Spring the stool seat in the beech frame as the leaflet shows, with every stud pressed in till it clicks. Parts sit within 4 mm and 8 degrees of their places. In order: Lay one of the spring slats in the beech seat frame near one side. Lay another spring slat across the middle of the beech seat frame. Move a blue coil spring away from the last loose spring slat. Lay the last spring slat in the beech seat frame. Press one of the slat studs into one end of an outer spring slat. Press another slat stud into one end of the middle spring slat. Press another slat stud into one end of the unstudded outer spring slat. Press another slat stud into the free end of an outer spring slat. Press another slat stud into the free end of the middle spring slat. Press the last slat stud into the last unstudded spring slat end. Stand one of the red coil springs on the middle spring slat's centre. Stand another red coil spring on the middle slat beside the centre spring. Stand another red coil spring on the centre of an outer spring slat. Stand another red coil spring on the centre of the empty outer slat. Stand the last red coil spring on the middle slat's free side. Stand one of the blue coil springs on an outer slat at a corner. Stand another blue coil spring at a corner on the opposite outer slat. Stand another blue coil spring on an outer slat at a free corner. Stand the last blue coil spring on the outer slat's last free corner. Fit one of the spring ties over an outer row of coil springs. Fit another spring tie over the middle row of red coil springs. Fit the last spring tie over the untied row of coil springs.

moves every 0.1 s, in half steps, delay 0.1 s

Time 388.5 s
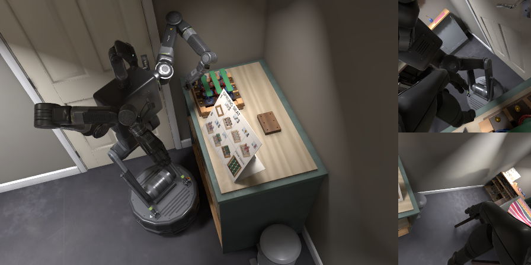C552 R430783446500600500574500433096t515488623i521606624m504606625r487607622l472604602e333729458 L461843603500600500598500522044t515483624i523424626m507424626r490460566l478461560e441772660

hold
hold
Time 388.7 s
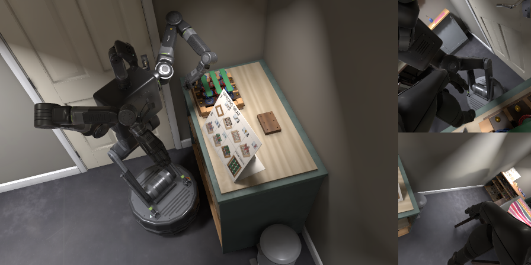C552 R430783446500600500574500433096t515488623i521606624m504606625r487607622l472604602e333729458 L461843603500600500598500522044t515483624i523424626m507424626r490460566l478461560e441772660

done
